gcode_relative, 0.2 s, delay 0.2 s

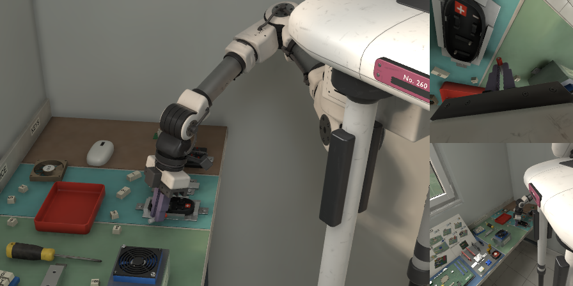R 524 272 46, 1 28 -96, -100 7 1, 9. Base. Camera -424 853 901, 67 -53 -52, -61 -79 1

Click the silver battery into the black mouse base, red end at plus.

G91 G1 X10.4 Y-27.5 Z0.9 A-0.1 B-0.1 C17.4 S0.2
